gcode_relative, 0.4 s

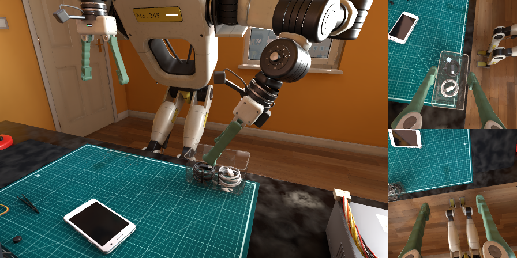R 512 15 994, 0 0 -100, 0 -100 0, 124. L 549 375 850, 0 -50 -87, -100 0 0, 83. Camera 1014 494 1107, -86 -33 -39, -37 93 1

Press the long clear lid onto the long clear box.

T1 G91 G1 X0.0 Y-0.1 Z0.0
T2 G91 G1 X-0.9 Y1.1 Z-9.0 A0.0 B0.0 C0.0 S73.9
